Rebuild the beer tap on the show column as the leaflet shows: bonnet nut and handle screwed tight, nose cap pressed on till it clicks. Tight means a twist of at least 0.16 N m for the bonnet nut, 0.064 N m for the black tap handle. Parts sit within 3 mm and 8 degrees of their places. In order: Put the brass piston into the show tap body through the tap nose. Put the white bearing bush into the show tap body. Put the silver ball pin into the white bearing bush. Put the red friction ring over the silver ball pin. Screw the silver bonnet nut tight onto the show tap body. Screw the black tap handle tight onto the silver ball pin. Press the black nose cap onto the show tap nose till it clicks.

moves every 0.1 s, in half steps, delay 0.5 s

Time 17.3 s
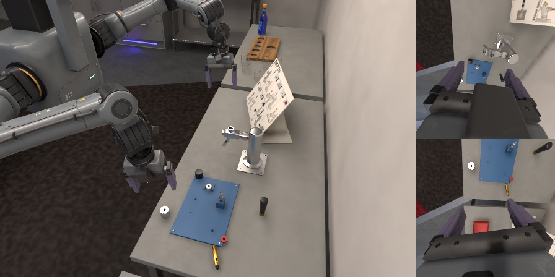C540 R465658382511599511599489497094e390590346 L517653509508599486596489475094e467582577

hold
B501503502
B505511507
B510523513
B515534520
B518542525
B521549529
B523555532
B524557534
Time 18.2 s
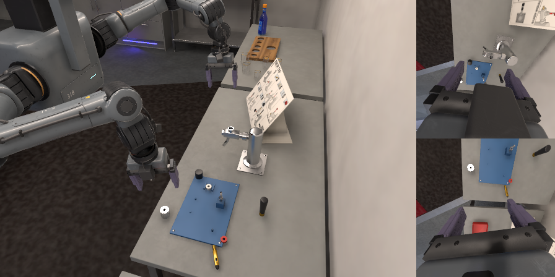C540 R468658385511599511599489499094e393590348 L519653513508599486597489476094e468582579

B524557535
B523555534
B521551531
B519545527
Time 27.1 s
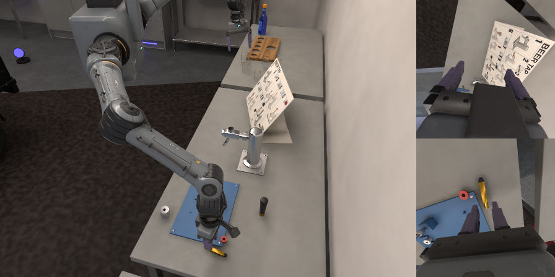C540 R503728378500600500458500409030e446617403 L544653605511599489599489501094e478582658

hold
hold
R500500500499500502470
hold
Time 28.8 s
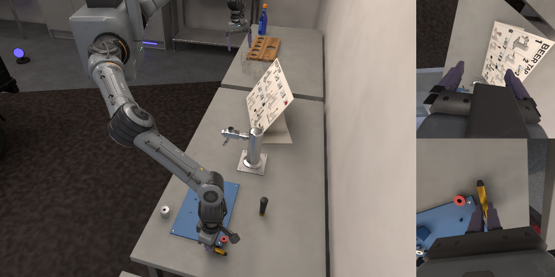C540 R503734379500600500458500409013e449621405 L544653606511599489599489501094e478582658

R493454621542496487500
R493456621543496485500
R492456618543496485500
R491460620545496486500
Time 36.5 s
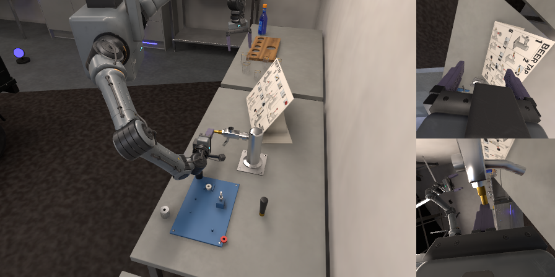C540 R506702502528499596500600501000e448637409 L544653605511599489599489501094e478582658

R510500498
R510500498
R510500498
R510500498
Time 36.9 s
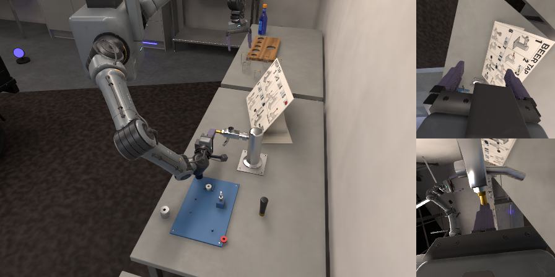C540 R508702501528499596500600501000e449637409 L544653605511599489599489501094e478582658

R507500499
R503500499
hold
hold
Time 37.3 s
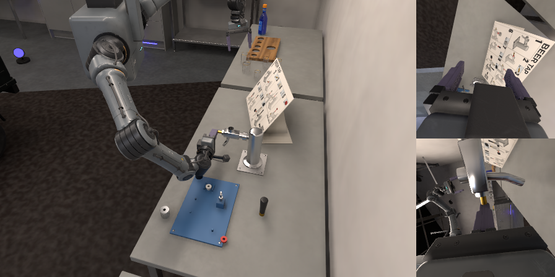C540 R510702500528499596500600501000e450638409 L544653605511599489599489501094e478582658

R484500482500500500525
R466502462496502500528
R467510443478510502500
R485516433458518502531
R497520429447522502500e426428459
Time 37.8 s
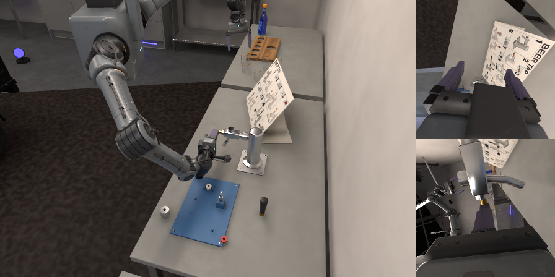C540 R511702500528499596500600501000e450638410 L544653605511599489599489501094e478582658

R499522428440522503515e418444468
R498522426437520506500e426448476
R499520424437518506503
R502518423439518507500
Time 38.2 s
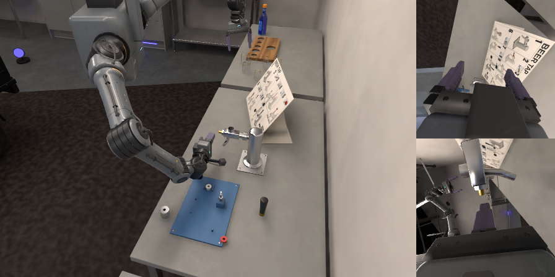C540 R506703494530503595500600497000e444632405 L544653605511599489599489501094e478582658

R499520424438518509503
R499522424437516511500
R498524426436516513500
R498530436436516513500
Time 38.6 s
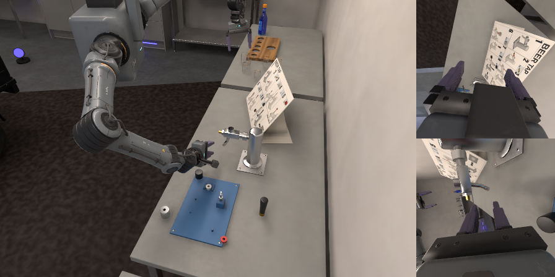C540 R505707478544541580493590457034e427619398 L544653605511599488599489501094e478582658

R497538451440514514500
R499542467448512515500
R501538481458510513503
R501522492476508505500
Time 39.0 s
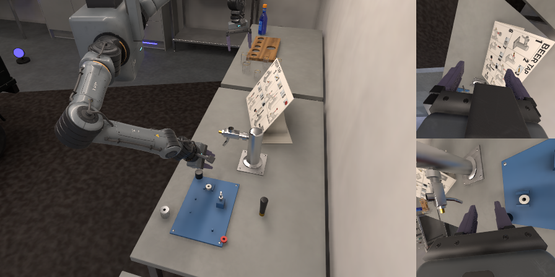C540 R505712461550575544481559422040e420614397 L544653605511599488599489501094e478582658

R500510500493504501500
hold
R499502502500500500503
R501500503
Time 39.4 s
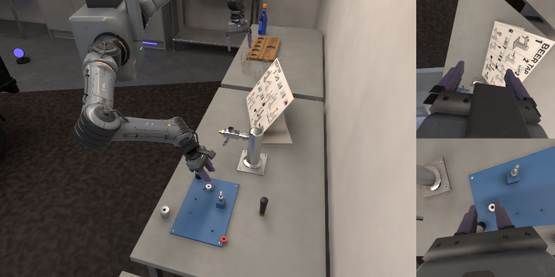C540 R504719448543590500467516407040e433617399 L544653605511599489599489501094e478582658

hold
hold
R500518500
R500534500
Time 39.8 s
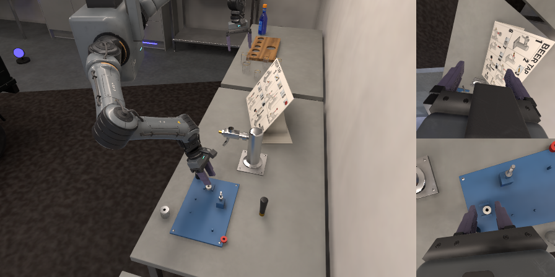C540 R504723446539591485463500407041e441619401 L544653605511599489599489501094e478582658

R499538502e518508508
R500536500
R501530498500500500500
R498524499
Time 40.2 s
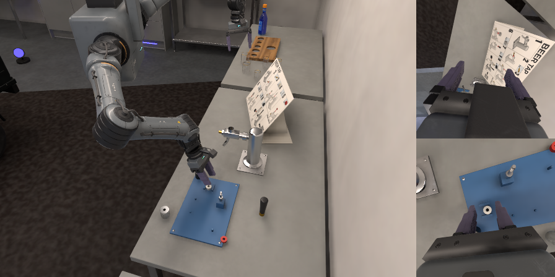C540 R504723446540591485464500407043e441619401 L544653605511599489599489501094e478582658

R499512502
hold
hold
R500500500500500500460
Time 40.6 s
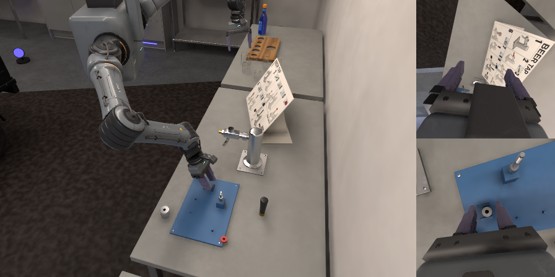C540 R504732446539591485463500407043e444621403 L544653605511599489599489501094e478582658

R500500500500500500460
R500500500500500500460
hold
hold
R500500500500500500470
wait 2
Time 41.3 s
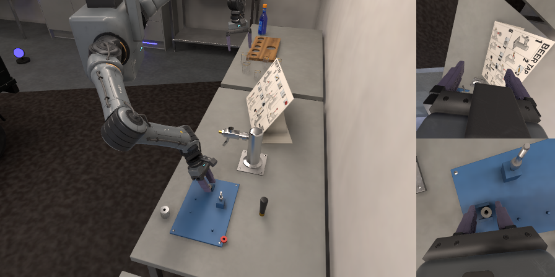C540 R504734446539591485463500407043e445623403 L544653605511599489599489501094e478582658

hold
hold
hold
hold
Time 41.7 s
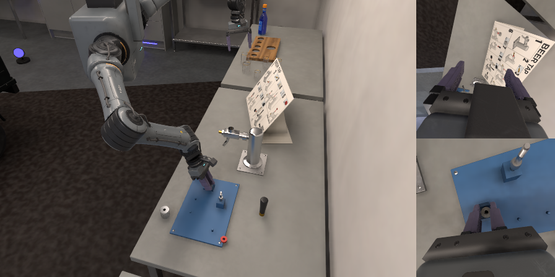C540 R504734446539591485463500407023e445623403 L544653605511599489599489501094e478582658

R500476500
R501450503
R510430517499494502500
R520420536499488502500
R532422559499484502500
R538430574499478502500
R542434582499474502500e569478531
R542436582501474503500e568474535
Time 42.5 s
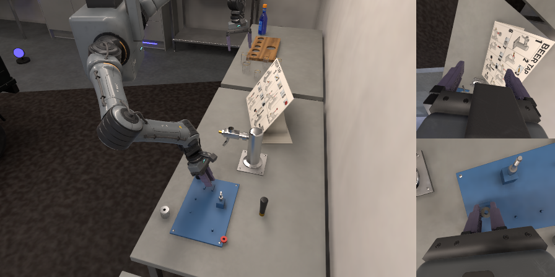C540 R504727447539591485464500407023e443621402 L544653605511599488599489501094e478582658

R543436583502476501500e565476538
R542436582500476500500e565470542
R542436582500474500500
R542438580501476498500
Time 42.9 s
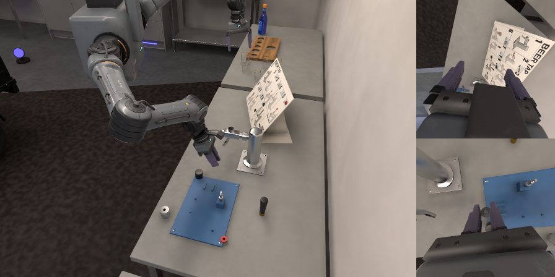C540 R511710461540591491478500402023e450617404 L544653605511599489599489501094e478582658

R537452572501478498500
R531472561501482498500
R517504537500488500500
R506526516
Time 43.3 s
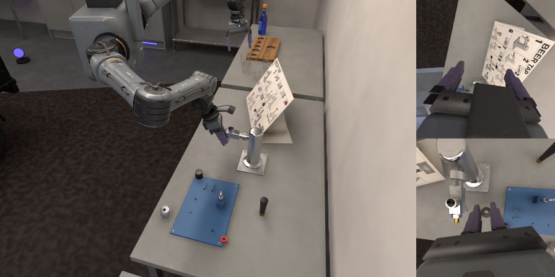C540 R520697477541591498495500400023e465610413 L544653605511599489599489501094e478582658

R501522503
R500506500501500498500
hold
hold
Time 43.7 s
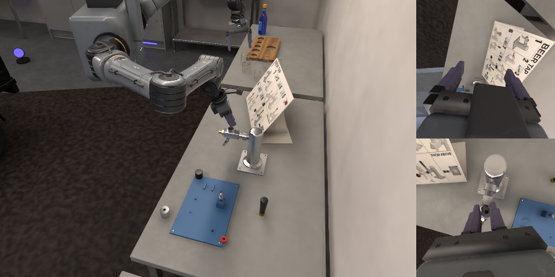C540 R528686493542591505512500401023e475606422 L544653605511599489599489501094e478582658

R500502500
R500506500
R500508500
R500508500
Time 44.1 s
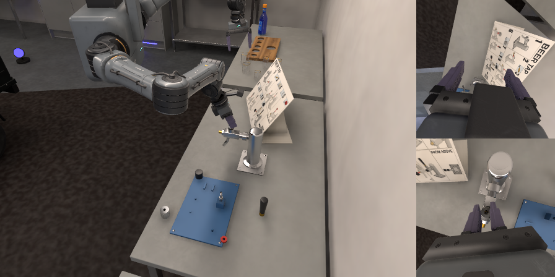C540 R529690495542591506514500401023e476608423 L544653605511599489599489501094e478582658

R500506500
R500508500
R500510500
R500508500
R500506500
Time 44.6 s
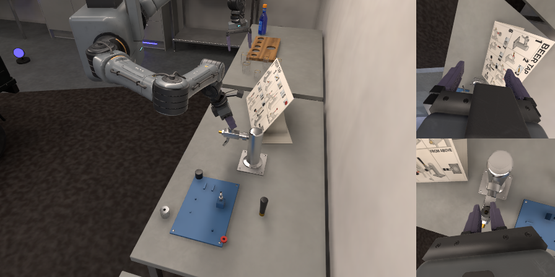C540 R529691495542591506514500401023e476609423 L544653605511599489599489501094e478582658

R500500500
hold
hold
hold
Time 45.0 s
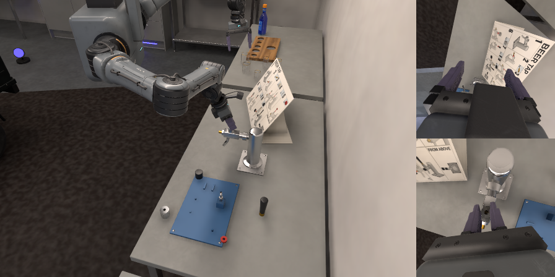C540 R529693495542591506514500401023e477610423 L544653605511599489599489501094e478582658

hold
hold
R500500500500500500514
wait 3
R498498499
R496480498
R495458496
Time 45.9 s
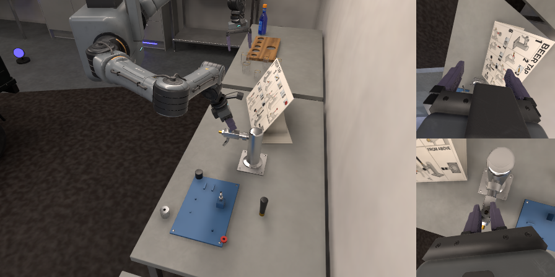C540 R529693495542591506514500401023e477610423 L544653605511599489599489501094e478582658

R492466468500504500500
R485490431499510502497
R479510405499514502500
R479522394500516500500
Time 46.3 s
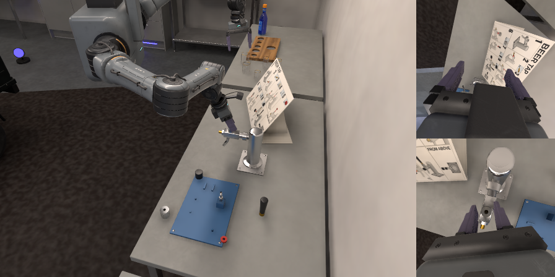C540 R529693494542591506514500401037e476610423 L544653605511599489599489501094e478582658

R481528390500516500500
R479530389499516502496e416506452
R481528390500516500500
R481528388500516500500
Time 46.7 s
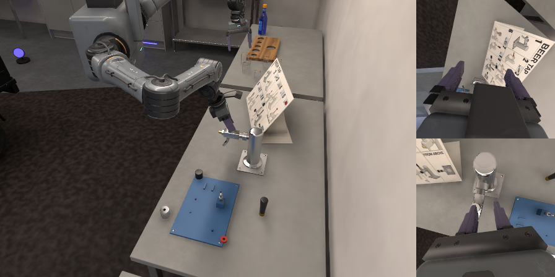C540 R526687484542591504509500400037e471607418 L544653605511599488599489501094e478582658

R479530389500516500500
R480528392498516499496
R480536401498518499500
R483546415501516498500
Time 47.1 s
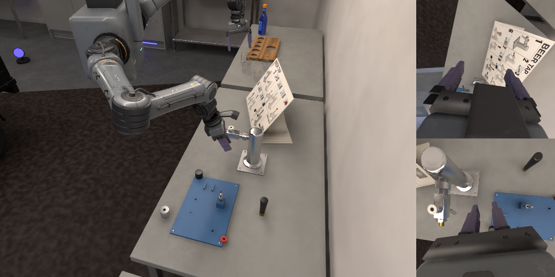C540 R522693463541591499498500400030e452610405 L544653605511599488599489501094e478582658

R491550444501512498500
R496546474498510499500
R500530496498506499500
R500510500
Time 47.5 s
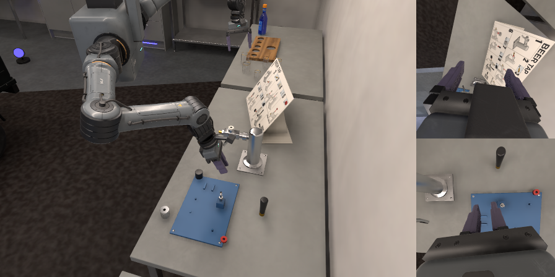C540 R517700435541591493484500401026e433612398 L544653605511599488599489501094e478582658

hold
hold
R500516500
R500534500
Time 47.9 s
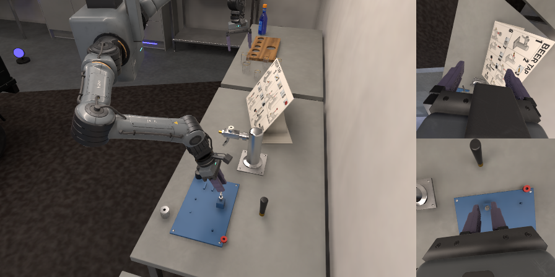C540 R515711425540591489475500403026e428614398 L544653605511599489599489501094e478582658

R499540502
R502536501
R500530500e514504504
R500524500e512502503
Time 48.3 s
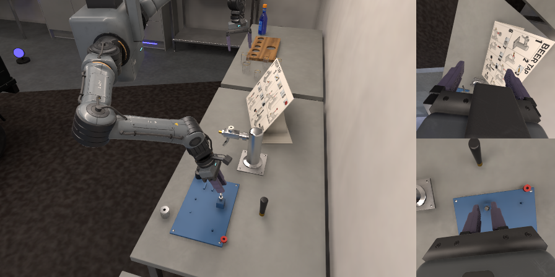C540 R515711425541591489475499403026e429614398 L544653605511599489599489501094e478582658

R500512500e507502503
R498504499e500500500
hold
R500500500500500500474
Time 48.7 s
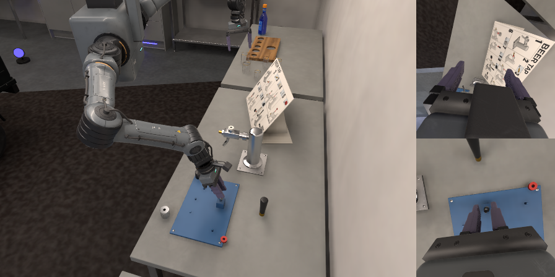C540 R515720425541591489475499403026e432616398 L544653605511599489599489501094e478582658

hold
hold
hold
hold
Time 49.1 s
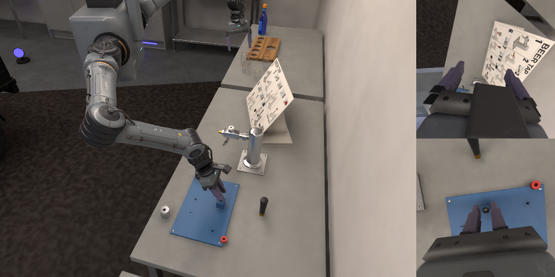C540 R514722425541591489475499403026e433616399 L544653605511599489599489501094e478582658

hold
hold
hold
R500478500
R500456500
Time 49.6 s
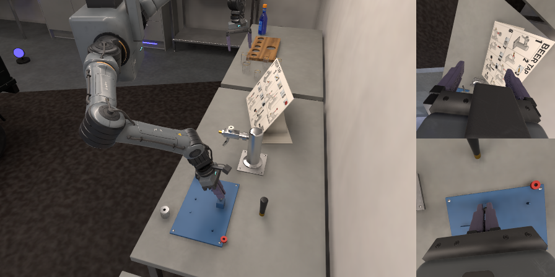C540 R515722425541591489475499403007e433616399 L544653605511599489599489501094e478582658

R501444503
R504442512
R508440538
R514440566
R517440585
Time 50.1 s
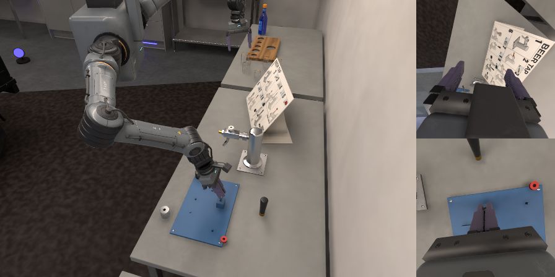C540 R515719425541591489475500403007e432616398 L544653606511599489599489501094e478582658

R519438590e570484518
R518438592502500501500e577480528
R518438592e582476532
R514438590e588476539
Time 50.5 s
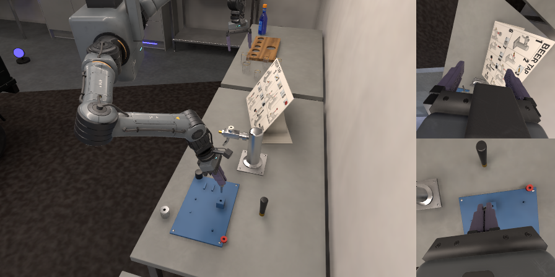C540 R516706431541591489475500403007e430613398 L544653605511599489599489501094e478582658

R518436592e593452554
R517438594e589422563
R518438592e581398577
R517438589e565384588
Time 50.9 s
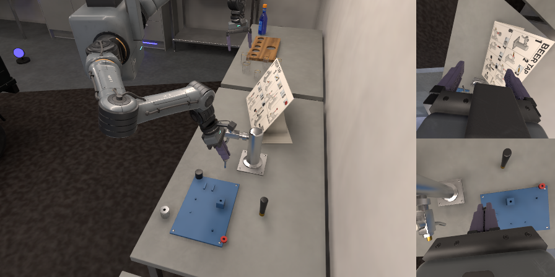C540 R519693448541591490475500403007e444610402 L544652605511599489599489501094e478582658

R517440589e550390594
R516450582e539422588
R513468573
R508510544
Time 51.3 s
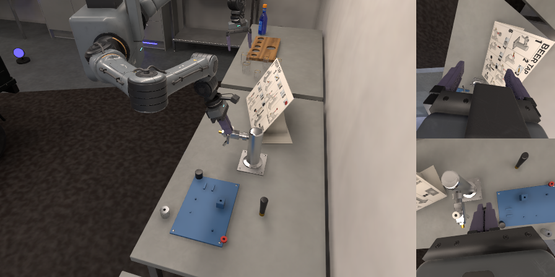C540 R524677471541591490475500403007e464599413 L544652605511599489599489501094e478582658

R503550514
R499558502
R498546499
R500524500
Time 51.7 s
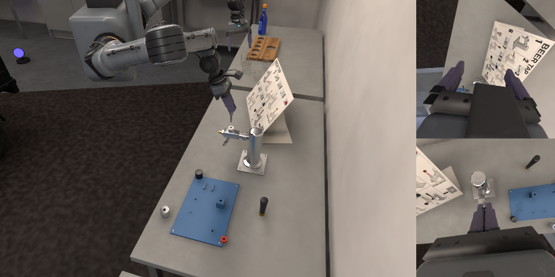C540 R527667488541591489475500403007e476576432 L544653605511599489599489501094e478582658

R500508500
hold
hold
R501502498
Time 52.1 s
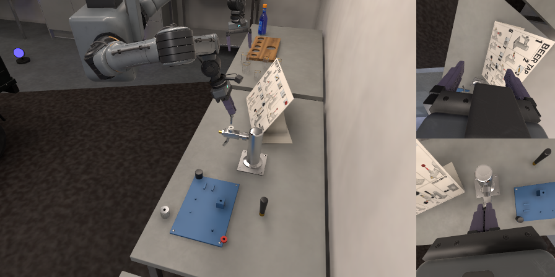C540 R528675494541591490475500403007e481580438 L544653605511599489599489501094e478582658

R501506498
R500510500
R500512500
R500512500
R500510500
R500510500
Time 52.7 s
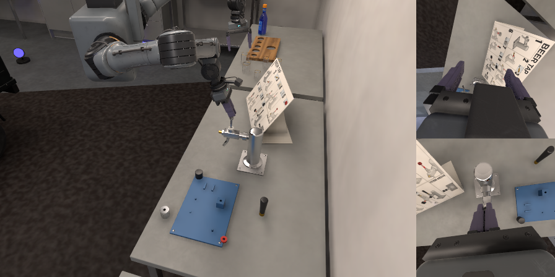C540 R528677494541591490475500403007e482582438 L544653605511599489599489501094e478582658

R500510500
R500508500
R500506500
R500506500
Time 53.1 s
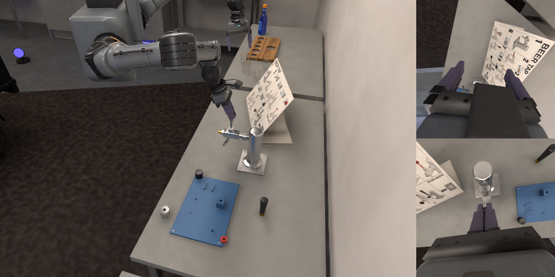C540 R528680494541591490475500403007e483583438 L544653605511599489599489501094e478582658

R500506500e503498508
R500506500
R500508500
R498512499
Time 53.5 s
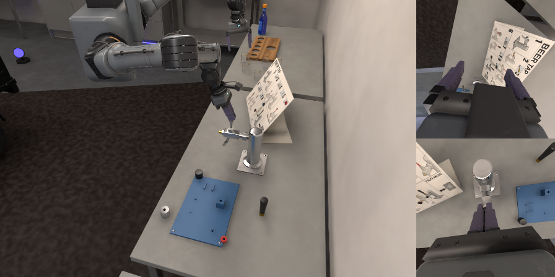C540 R528682494541591490475500403007e484585438 L544653605511599489599489501094e478582658

R498510499
R500510500
R501510498
R500510500
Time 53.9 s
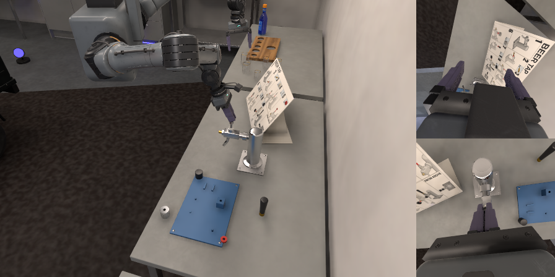C540 R528683494541591490475500403007e484585439 L544652605511599489599489501094e478582658

R500510500
R500510500
R500506500
R500502500
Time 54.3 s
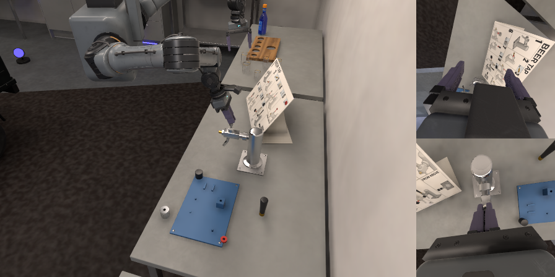C540 R528686494541591490475500403007e485586439 L544653605511599489599489501094e478582658

R500500500
hold
hold
hold
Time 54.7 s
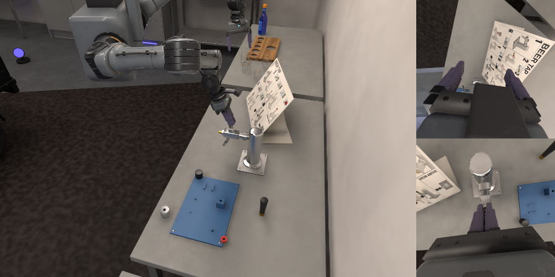C540 R528688494541591490475500403007e485588439 L544653605511599489599489501094e478582658

hold
hold
R500500500500500500515
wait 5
R500492500
R497470501
R493454495
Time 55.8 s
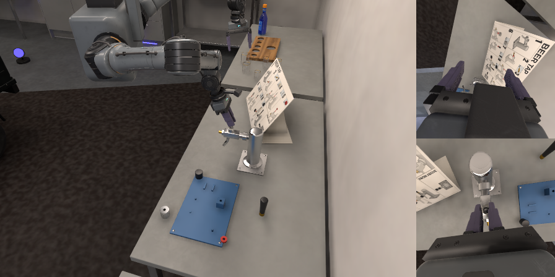C540 R528688494541591490475500403022e485588439 L544653605511599489599489501094e478582658

R490456476
R489474452500496500503
R491504423500494500500
R491530401499494502505e436532415
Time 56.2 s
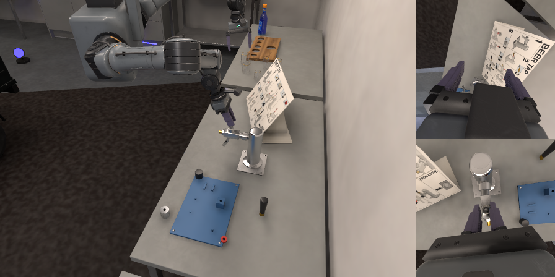C540 R528686494541591490475500403022e485587439 L544653605511599489599489501094e478582658

R491540397499492502500e425552410
R491540397500492500507e411558411
R491540397501492498500e403560421
R491540397500492500500e402562433
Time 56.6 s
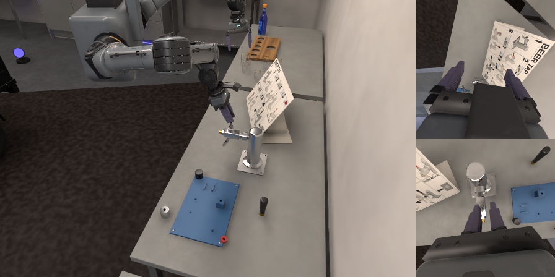C540 R526679488541591490476500403022e479584432 L544653606511599489599489501094e478582658

R492538395500492500500
R490538394500492500505
R491540397500492500500
R491540397499492497500
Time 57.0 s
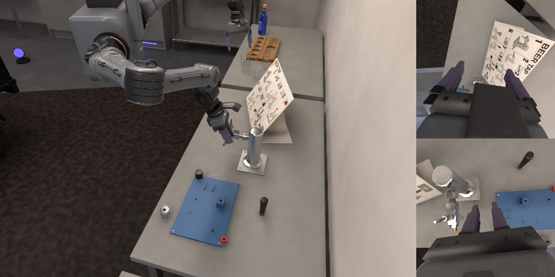C540 R524688463541591493482500402029e462594413 L544653605511599488599489501094e478582658

R491538397499494497500
R491538397500494500504
R493538397500492500500
R492538395500492500500
